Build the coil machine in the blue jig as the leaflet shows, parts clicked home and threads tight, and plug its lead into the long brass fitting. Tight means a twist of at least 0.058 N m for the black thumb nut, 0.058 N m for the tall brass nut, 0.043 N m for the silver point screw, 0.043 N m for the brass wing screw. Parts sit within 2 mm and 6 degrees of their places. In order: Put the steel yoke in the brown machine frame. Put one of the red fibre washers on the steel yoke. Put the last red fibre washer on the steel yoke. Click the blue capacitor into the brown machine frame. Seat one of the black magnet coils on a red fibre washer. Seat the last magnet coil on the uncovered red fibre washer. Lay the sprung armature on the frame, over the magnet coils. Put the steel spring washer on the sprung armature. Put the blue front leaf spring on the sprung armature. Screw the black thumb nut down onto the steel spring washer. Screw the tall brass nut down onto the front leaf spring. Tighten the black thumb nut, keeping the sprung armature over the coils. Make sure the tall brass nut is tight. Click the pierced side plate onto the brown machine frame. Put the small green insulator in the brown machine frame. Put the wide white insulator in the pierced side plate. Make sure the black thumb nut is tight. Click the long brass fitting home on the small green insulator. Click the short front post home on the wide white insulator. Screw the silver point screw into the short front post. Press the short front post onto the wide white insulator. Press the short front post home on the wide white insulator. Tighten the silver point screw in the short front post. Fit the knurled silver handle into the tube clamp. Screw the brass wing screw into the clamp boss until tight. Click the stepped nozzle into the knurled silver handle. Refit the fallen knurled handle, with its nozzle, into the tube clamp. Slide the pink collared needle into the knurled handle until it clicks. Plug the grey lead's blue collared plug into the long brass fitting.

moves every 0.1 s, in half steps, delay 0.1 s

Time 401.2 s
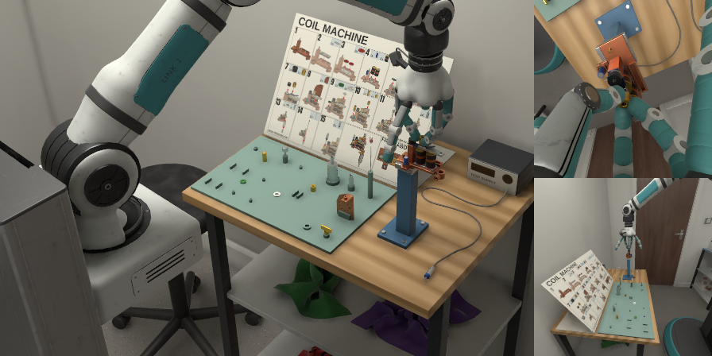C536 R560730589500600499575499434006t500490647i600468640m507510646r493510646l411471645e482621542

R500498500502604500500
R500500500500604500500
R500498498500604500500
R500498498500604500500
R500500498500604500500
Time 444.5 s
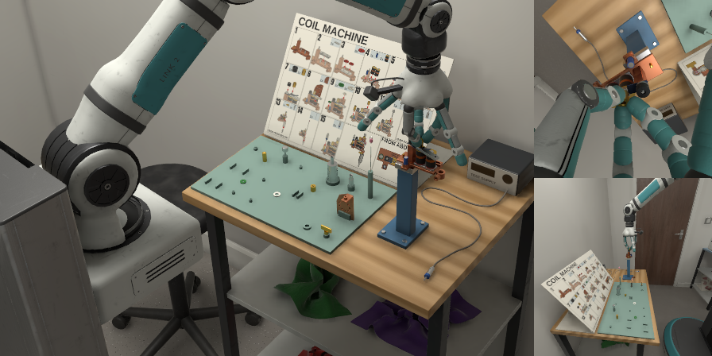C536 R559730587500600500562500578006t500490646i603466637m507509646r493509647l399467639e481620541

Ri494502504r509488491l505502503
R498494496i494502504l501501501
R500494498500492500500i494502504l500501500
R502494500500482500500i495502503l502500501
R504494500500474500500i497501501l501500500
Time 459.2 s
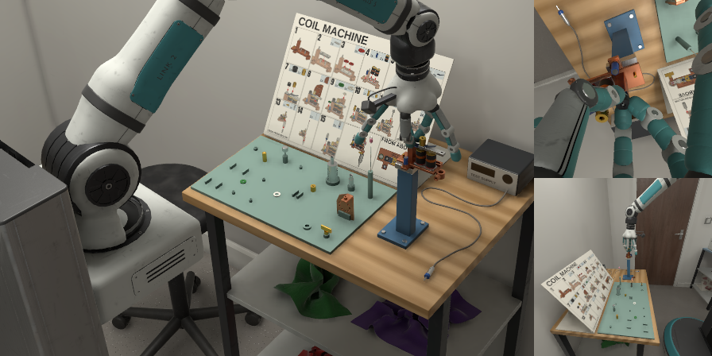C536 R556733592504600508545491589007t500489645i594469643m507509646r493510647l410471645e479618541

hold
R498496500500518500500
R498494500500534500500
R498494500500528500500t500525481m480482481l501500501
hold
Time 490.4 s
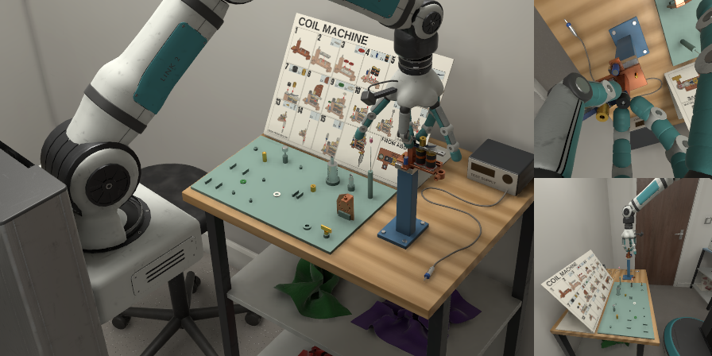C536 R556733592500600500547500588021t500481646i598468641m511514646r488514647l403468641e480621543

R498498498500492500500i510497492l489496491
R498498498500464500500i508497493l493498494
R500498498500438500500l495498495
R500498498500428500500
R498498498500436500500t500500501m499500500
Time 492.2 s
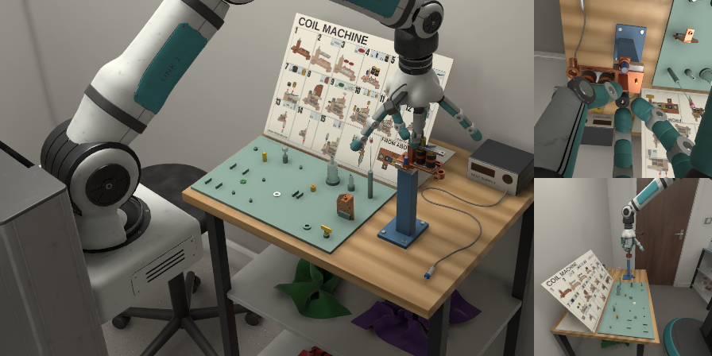C536 R556733592500600500496500600015t500485647i613464629m509513647r490513647l388464629e481621543

Rt500501499m497496500r504495499
hold
Rt500509495i499500501m497495496r504495496l501500502
Rt500516492i495501504m494492493r506491493l503501503
Rt500520489i494502505m492489491r509488491l506502505
Ri494502505l506502505
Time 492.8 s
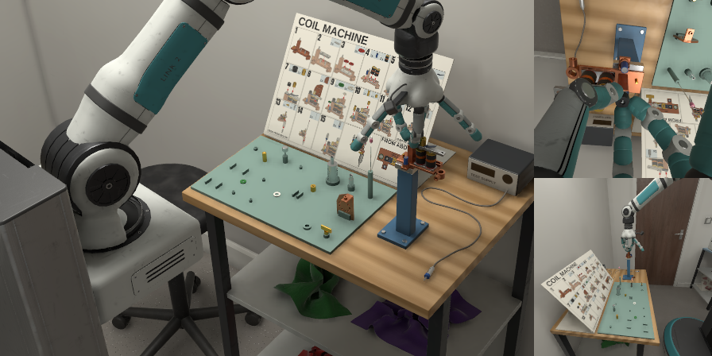C536 R556733592500600500496500600009t500487647i611464630m508510646r493510647l388464630e481621543

Ri494502505l506502505
Ri494502505l506502505
Ri494502504l506502504
Ri494502504l506502504
R498498498502514500500i494502504l506502504
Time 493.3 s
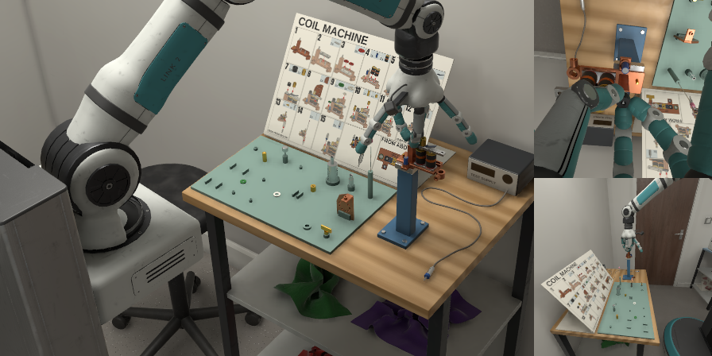C536 R556733592500600500496500600008t500488647i602467638m507510646r493510647l397467637e481621543

R498498498502540500500i493502504l507502504
R498498498500544500500i493502504r507487491l507502504
R498498500500524500500i493502504m492488492l507502504
Rt500517490i495502503r506485491l506502503
Rt500515491m492491493r505487492
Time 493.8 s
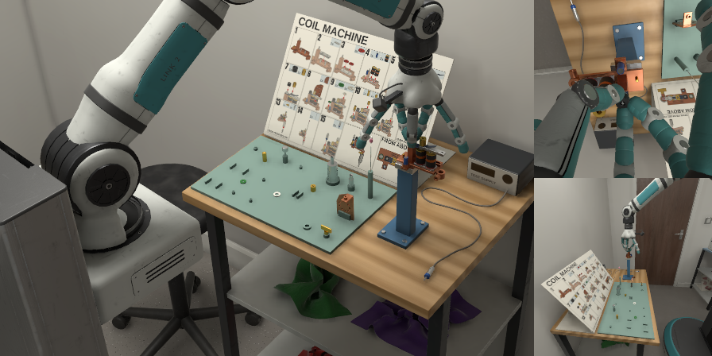C536 R556733592500600500519500598008t500488647i593470643m507509646r495511647l407470643e481621543

R500498498500500500500t500517489i498501501m492490492r505485491
Rt500513493m494494495r503489494
R500498498500512500500
R500498498500534500500
R500498498500538500500r503488494
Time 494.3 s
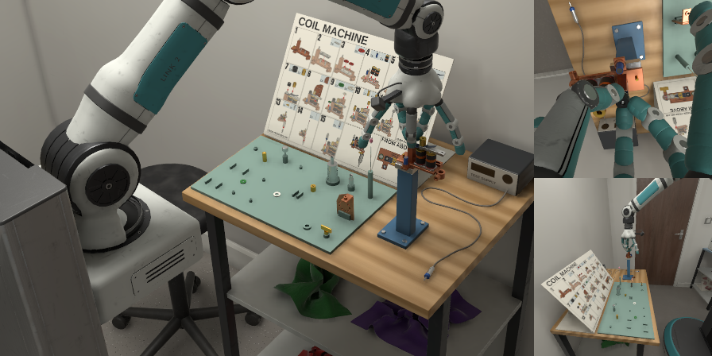C536 R556733592500600500526500597008t500488647i589471645m508509646r494511647l411471645e481621543

R498498498500522500500
hold
Rm491494495r503488493
Rt501514492r504487493
Rt501515490m490493493r505486491
Rt501517489m489491492r506485490
R498500500r506484490
Rt501517490m489492492
Rt501517490r506485491
hold
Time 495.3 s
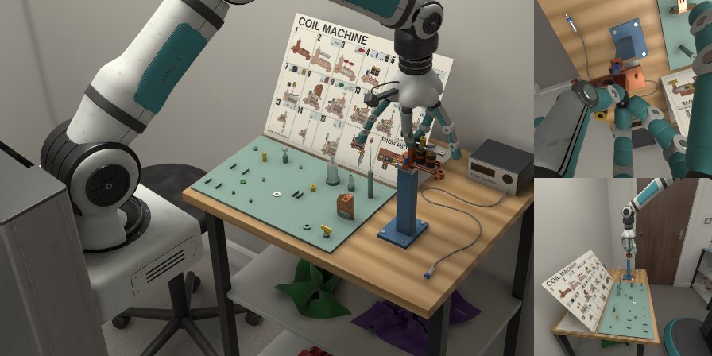C536 R556733592500600500539500592008t500488647i589471645m508508646r493510647l411471645e481621543

hold
R500498498500520500500
R500498498500536500500
R498498500502528500500
R498498500t501517490m487493493
hold
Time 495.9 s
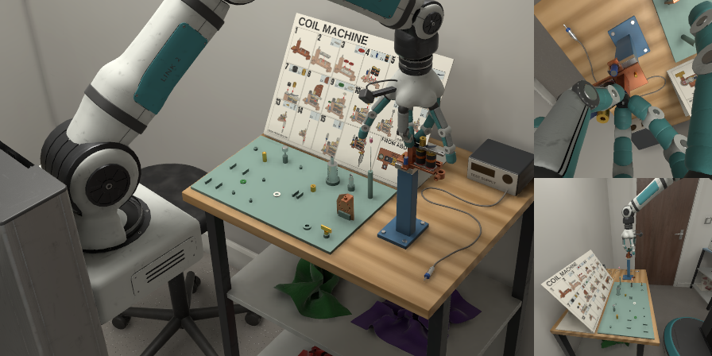C536 R556733592500600501555500584008t500489647i589471645m509508646r493510646l411471645e481621543

hold
hold
Rt501517490m486494492
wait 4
Rt501517489m485495492r507486491
hold
hold
hold
Rt501516490
hold
hold
Rt501516490m485495492
Rt501516490
Rt501516490m484495492
Rt501516490
Rt501516490
Rt501516490
Rt501516490
Rt501516490
Rt501516490
Rt501516490
Rt501516490
Rt501516490
Rt501516490
Rt501516490
Rt501516490r507485490
Rt501516490m484495491
Rt501516490
Rt501516490
Rt501516490
Rt501516490
Rt501516490m484496492
Rt501516490
Rt501516490r508485490
Rt501516490m484495492
Rt501516490
Rt501516490m491492493r507485491
Rt501516490m500485493r508488491
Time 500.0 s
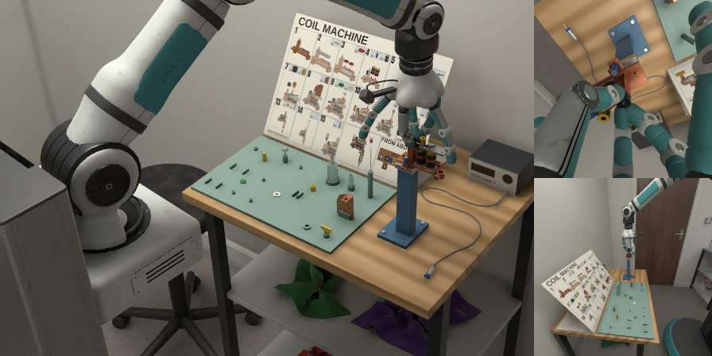C536 R556733592500600501555500584008t500489647i589471645m499513645r492508646l411471645e481621543

Rt501515491m497489494r509491492
Rt500507497m499495498r505496497
Rt500500499m498501500r500501500
Rt500499500m498501500
Rm499501499r501502500
Rt500500499m500501499r501502499
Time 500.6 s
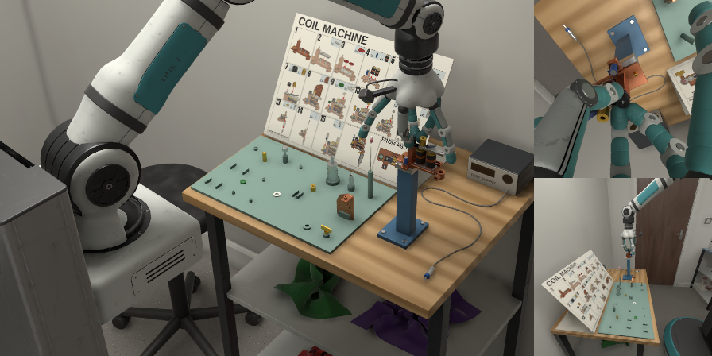C536 R556733592500600501555499584012t500486648i589471645m501514646r489508647l411471645e481621543

Rt500499499m500502499r501502500
Rt500495499i504499498m504504500r499505500l496499498
Rt500491499i513496492m508505501r498508500l488496493
Ri516495490m509502501l487496492
Rt500496500i515495490m507500501l487496492
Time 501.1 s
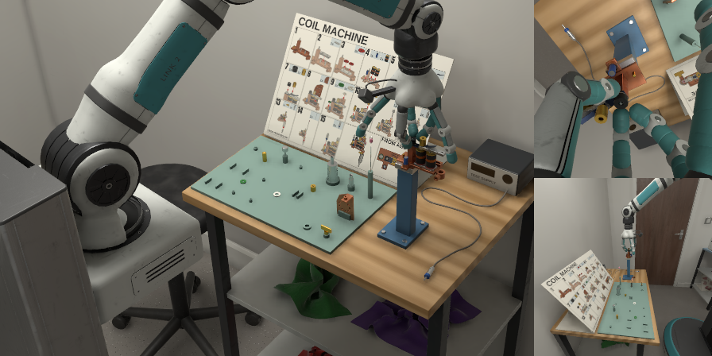C536 R556733592500600501555499584025t500478646i599468640m508519646r488515646l402468640e481621543

Ri511496492m505499500l490497493
Rt500501500i508497493m503500500r500502500l492497494
Rt500501500i506498495l492498494
Rl494498495
hold
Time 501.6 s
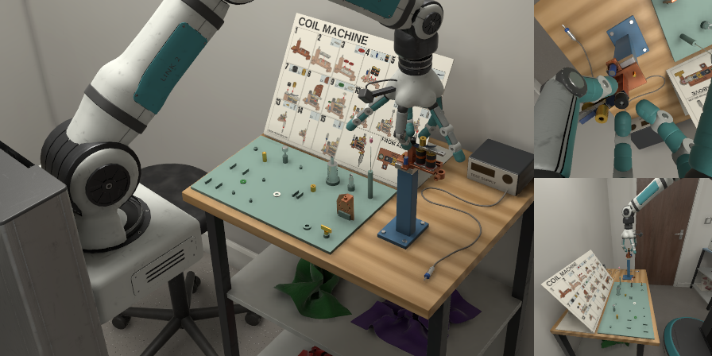C536 R556733592500600501555499584028t500478646i612463630m513518646r487518646l389464631e481621543

hold
R500496496l498499498
R500492496500508500500
R498494496500544500500l498499498
R498496498500574500500
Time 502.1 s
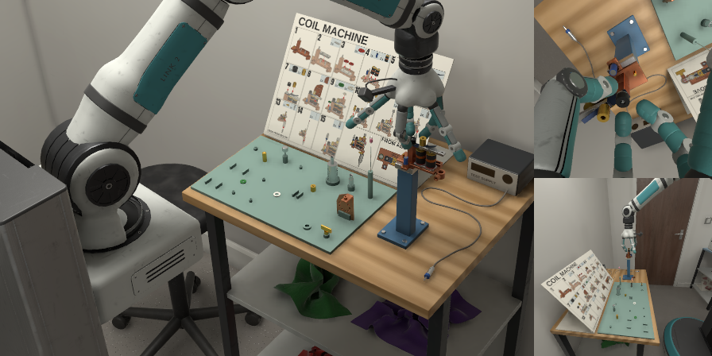C536 R556732592500600501565499576028t500478646i613463629m513518646r487518646l387463629e480621543

R498498498500556500500
R500498498500522500500
hold
hold
R498498498500504500500
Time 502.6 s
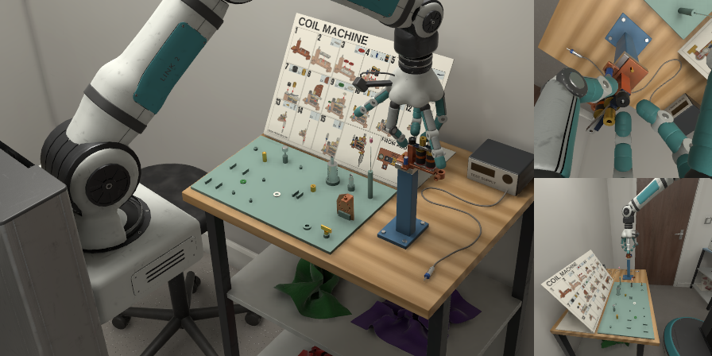C536 R556732592500600500582500557028t500478646i613463629m513518646r487518646l387463629e480621543

R498498498500510500500
R498498498500508500500
R500498498
hold
hold
R498498498500506500500
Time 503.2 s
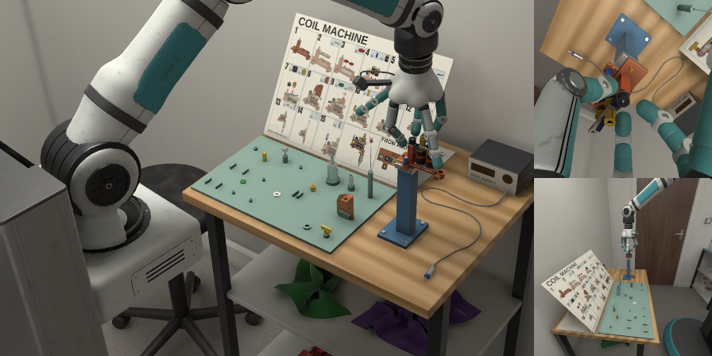C536 R556732592500600500585500553028t500478646i613463629m513518646r487518646l387463629e480621543

R498498498500512500500
hold
hold
hold
R500498498500508498500
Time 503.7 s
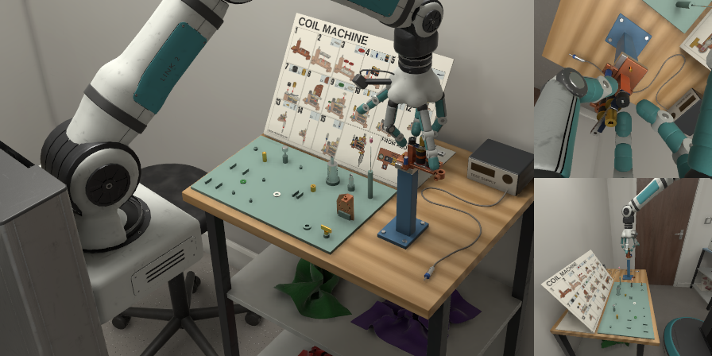C536 R556732592500600500588500548029t500478646i613463629m513518646r487518646l387463629e480621543

R500498498500514498500
R498498498500510500500
hold
Rr500499500
hold
R500498498500498500500
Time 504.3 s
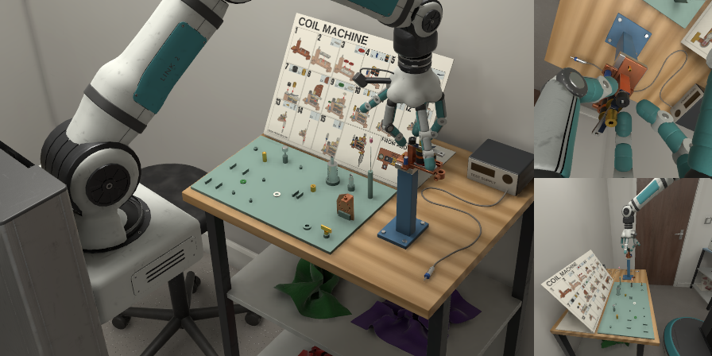C536 R556732592501600500591500542028t500478646i613463629m513518646r487518646l387463629e480621543

R500498498500478500500
R500498498500460500500
R498498498500468500500
hold
hold
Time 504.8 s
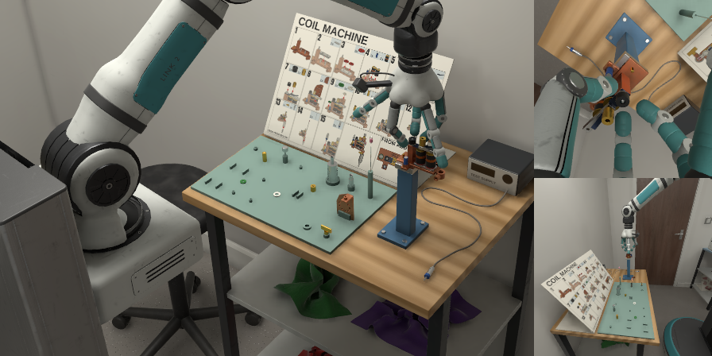C536 R556732592500600500580500560028t500478646i613463629m513518646r487518646l387463629e480621543

hold
R500498498500458500500
R500498498502416500500
R500498498502400500500
R498498496500398500500
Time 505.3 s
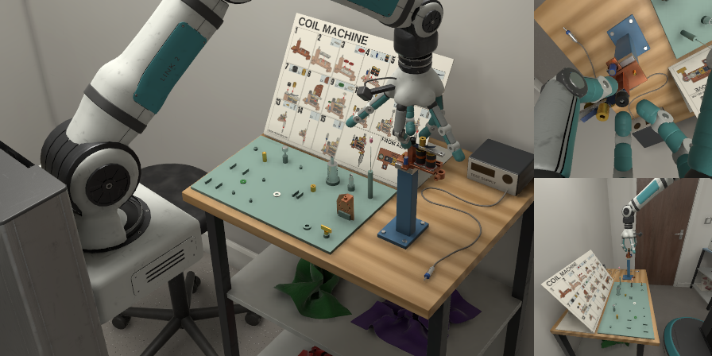C536 R556732592500600501551499586028t500478646i613463629m513518646r487518646l387463629e480621543

R498498496500398500500
R500498498500404500500
R500498498500440500500
R498498498500478500500
R498498498
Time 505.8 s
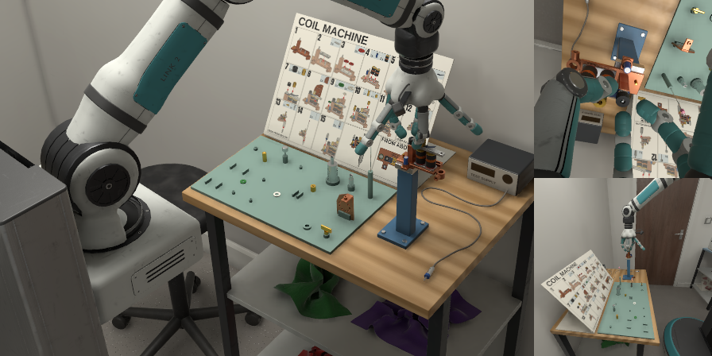C536 R556732592500600501480499598028t500478646i613463629m513518646r487518646l387463629e480621543

hold
hold
R500498498500496500500
R500498498500492500500
hold
R500498498500498500500
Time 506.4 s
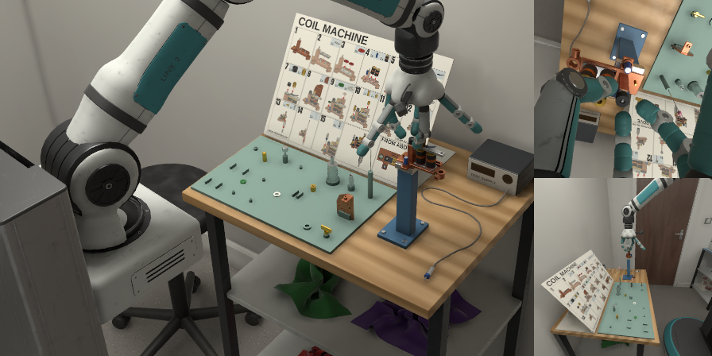C536 R556732592500600501476499597028t500478646i613463629m513518646r487518646l387463629e480621543

hold
hold
R498498498500494498500
R498498498500490498500
hold
hold
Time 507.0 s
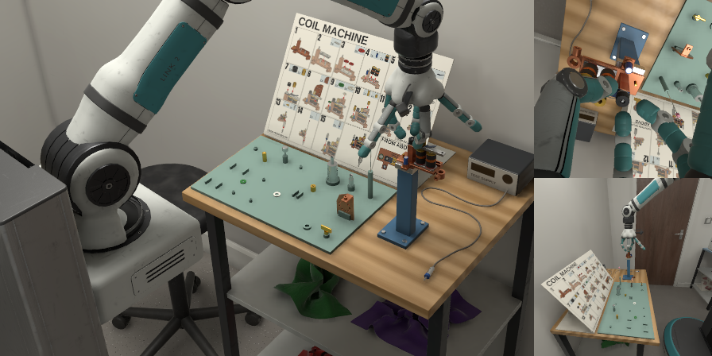C536 R556732592500600500472500596028t500478646i613463629m513518646r487518646l387463629e480621543

R500498498500540500500t500501500m500499500r501499500
R500498498500582500500
R498498498502600500500t500506497i498501502m497495498r503495498l502501502
R498498498502594500500t500512494i495502504m494491495r506491495l505502505
R500502498500560500500t500500501i500500499m499499501r500500501l500501500
